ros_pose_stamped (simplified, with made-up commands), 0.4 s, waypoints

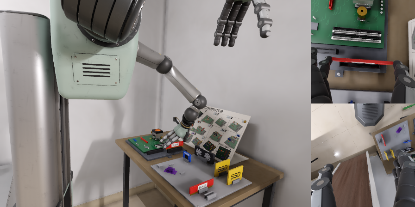R 385 -143 574, 0 0 -100, 0 100 0, 126, tips 0 -75 145, 23 74 147, 0 74 147, -23 74 147. L 445 453 59, -17 47 -86, 94 35 0, 126, tips 0 75 145, 23 -95 135, 0 -73 147, -23 -94 135. Base. Camera 91 -561 482, 21 96 -18, 98 -20 5
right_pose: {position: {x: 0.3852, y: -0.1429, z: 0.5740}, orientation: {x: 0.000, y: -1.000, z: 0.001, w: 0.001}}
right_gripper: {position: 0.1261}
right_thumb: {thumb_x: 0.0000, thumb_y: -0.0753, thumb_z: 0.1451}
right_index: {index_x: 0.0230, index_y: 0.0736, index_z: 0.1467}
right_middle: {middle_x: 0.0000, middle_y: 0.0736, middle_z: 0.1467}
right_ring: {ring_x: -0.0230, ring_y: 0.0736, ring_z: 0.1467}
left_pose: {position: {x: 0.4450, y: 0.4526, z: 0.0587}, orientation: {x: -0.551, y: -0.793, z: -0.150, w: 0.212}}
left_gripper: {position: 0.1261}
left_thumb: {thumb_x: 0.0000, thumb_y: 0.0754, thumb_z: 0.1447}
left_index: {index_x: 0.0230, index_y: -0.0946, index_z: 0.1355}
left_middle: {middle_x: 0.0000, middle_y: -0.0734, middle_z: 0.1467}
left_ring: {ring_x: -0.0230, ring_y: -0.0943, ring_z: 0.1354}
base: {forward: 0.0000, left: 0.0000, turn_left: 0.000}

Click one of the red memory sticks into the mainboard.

right_pose: {position: {x: 0.3852, y: -0.1426, z: 0.5736}, orientation: {x: 0.000, y: -1.000, z: 0.000, w: 0.001}}
left_pose: {position: {x: 0.4344, y: 0.4656, z: 0.0727}, orientation: {x: -0.546, y: -0.787, z: -0.166, w: 0.235}}
left_gripper: {position: 0.1162}
left_thumb: {thumb_x: 0.0000, thumb_y: 0.0730, thumb_z: 0.1457}
left_index: {index_x: 0.0230, index_y: -0.0943, index_z: 0.1357}
left_middle: {middle_x: 0.0000, middle_y: -0.0692, middle_z: 0.1482}
left_ring: {ring_x: -0.0230, ring_y: -0.0943, ring_z: 0.1353}
base: {forward: 0.0001, left: 0.0002, turn_left: 0.000}
